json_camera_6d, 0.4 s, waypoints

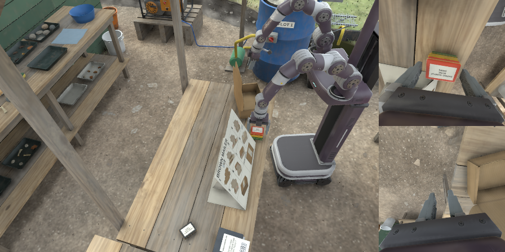R 413 -409 1811, -13 64 76, 1 77 -64, 30. L 395 27 1552, 6 72 69, 97 12 -21, 94. Base. Camera 1288, -8 -64 -76
{"right": {"position": [0.413, -0.409, 1.811], "rotation": [0.992, 0.073, 0.103, 0.010, 0.766, -0.642], "gripper": 0.030}, "left": {"position": [0.395, 0.027, 1.552], "rotation": [0.232, -0.683, 0.693, 0.971, 0.116, -0.210], "gripper": 0.094}, "base": [0.000, 0.000, 0.000]}

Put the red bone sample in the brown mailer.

{"right": {"position": [0.412, -0.409, 1.811], "rotation": [0.992, 0.073, 0.103, 0.010, 0.767, -0.642], "gripper": 0.030}, "left": {"position": [0.395, 0.026, 1.552], "rotation": [0.232, -0.683, 0.693, 0.971, 0.116, -0.210], "gripper": 0.063}, "base": [0.000, 0.000, -0.001]}
